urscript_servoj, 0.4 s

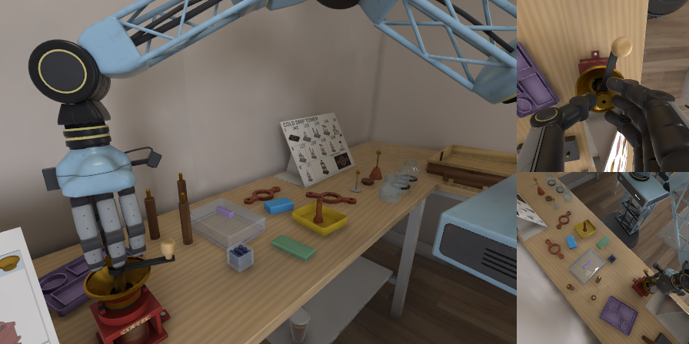R joints -37 51 36 75 -24 65 -110, 463 678 192, -12 0 -99, -99 -6 12, 22, tips 0 -21 175, 30 14 176, 0 24 178, -30 14 176. Torso joints 470. Camera 0 687 467, 79 -51 -34, -54 -84 -1
servoj([-0.6473, 0.8970, 0.6231, 1.3130, -0.4106, 1.1345, -1.9258])
rq_move(219)
set_thumb([0.000, -0.021, 0.175])
set_index([0.030, 0.014, 0.176])
set_middle([0.000, 0.024, 0.178])
set_ring([-0.030, 0.014, 0.176])
set_torso([0.470])

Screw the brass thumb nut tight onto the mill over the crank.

servoj([-0.7053, 0.8081, 0.4681, 1.4134, -0.2548, 0.9680, -1.2537])
rq_move(244)
set_thumb([0.000, -0.013, 0.173])
set_middle([0.000, 0.008, 0.173])
